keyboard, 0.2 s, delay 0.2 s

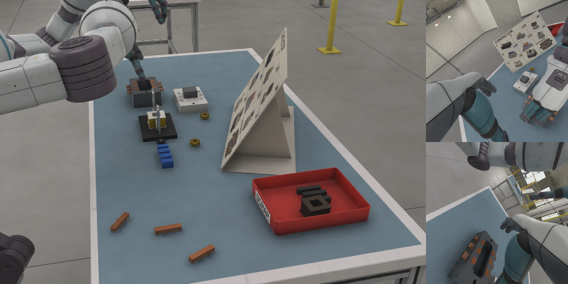R -243 569 1517, 41 91 10, -23 0 97, 119, tips 21 -32 141, 30 147 142, 5 147 143. L -247 436 1653, 0 100 0, -99 0 15, 119, tips 21 14 152, 30 -130 154, 6 -130 154. Base. Camera 676, 0 49 87, 100 0 0

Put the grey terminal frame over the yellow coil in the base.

-
